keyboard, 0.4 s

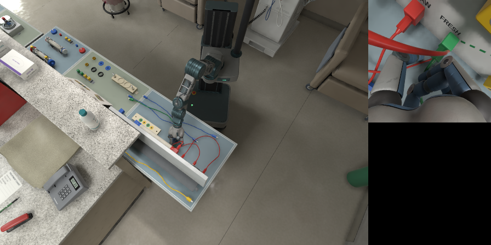R -102 1407 471, -14 84 -53, -78 24 58, 29, tips 0 -28 161, -17 0 125, 0 20 159, 23 0 95. Base. Camera 2247, -3 91 41, 100 3 0

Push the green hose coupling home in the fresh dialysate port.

> x29 thumb 0 17 -4 middle 0 -10 -3
